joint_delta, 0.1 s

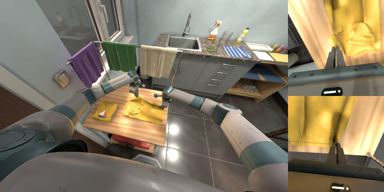R joints 58 15 -88 75 54 -73 -26, 639 -39 835, 13 0 -99, 99 1 13, 5. L joints 48 30 -59 82 51 -85 -58, 668 224 892, 11 -2 -99, -98 16 -11, 5. Torso joints 900. Base. Head 14 52. Camera 130 19 1618, 59 15 -79, 24 -97 0

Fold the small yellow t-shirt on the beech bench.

R496511496535479496527501 L472527513578484485586501 B500500500 E501500
